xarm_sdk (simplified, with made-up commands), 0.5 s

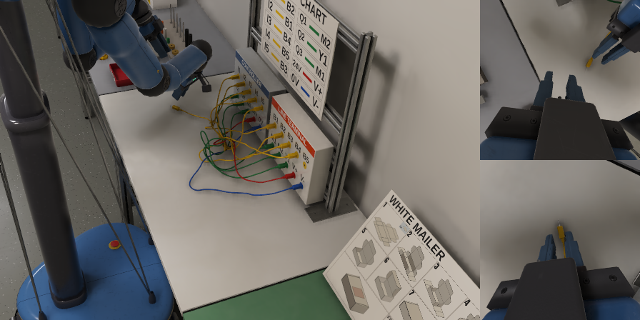R 386 222 73, -24 35 -91, 83 56 0, 20. L 377 359 168, 41 -28 -87, -56 -83 0, 26. Base. Camera -98 -1372 1182, 32 69 -65, 92 -38 5
right.set_servo_cartesian([386.2, 222.3, 73.2, 179.8, -25.0, 124.2])
right.set_gripper_position(179)
left.set_servo_cartesian([377.2, 359.5, 167.9, -179.9, -30.0, -34.3])
left.set_gripper_position(234)
base.move(0.0, 0.0, 0.0)

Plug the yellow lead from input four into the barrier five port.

right.set_servo_cartesian([375.2, 238.5, 23.7, 179.9, -25.0, 126.8])
left.set_servo_cartesian([377.2, 359.6, 167.9, -180.0, -30.0, -34.3])
